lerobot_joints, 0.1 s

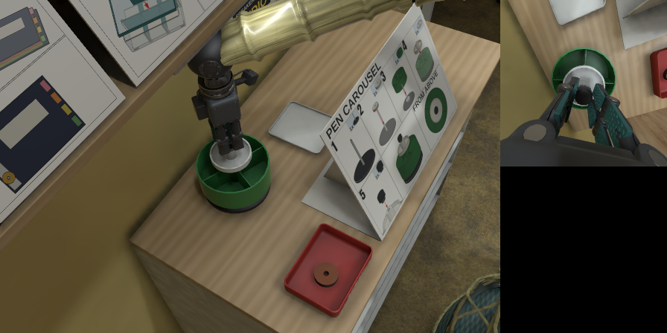R joints 138 -15 31 66 -11 -71 162, 806 199 174, 0 0 -100, -81 59 0, 27. Torso joints 431. Camera 343 685 1001, 38 -44 -81, -83 -55 -9
{"j1.pos": 138.2, "j2.pos": -14.9, "j3.pos": 30.8, "j4.pos": 66.4, "j5.pos": -10.7, "j6.pos": -71.0, "j7.pos": 162.2, "grip.pos": 24, "t1.pos": 430.8}

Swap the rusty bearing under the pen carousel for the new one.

{"j1.pos": 138.2, "j2.pos": -14.9, "j3.pos": 30.8, "j4.pos": 66.2, "j5.pos": -10.7, "j6.pos": -71.2, "j7.pos": 162.2, "grip.pos": 53, "t1.pos": 430.9}
